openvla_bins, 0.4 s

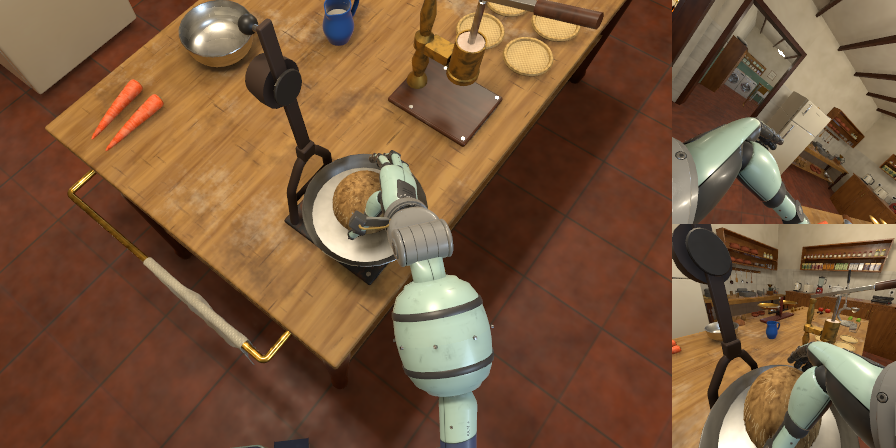R 48 -46 879, -42 15 89, 30 -91 30, 96, tips 16 -23 118, 21 116 118, 4 116 119, -12 116 116. L -809 163 597, 53 -66 53, 83 54 -16, 96, tips 15 12 123, 21 -106 124, 4 -106 125, -13 -107 122. Camera 1785, -3 -41 -91

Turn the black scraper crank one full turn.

128 124 117 128 128 128 255 127 134 131 128 122 132 128 123 132 128 123 131 128 128 128 128 128 128 255 128 128 128 128 128 128 128 128 128 128 128 128
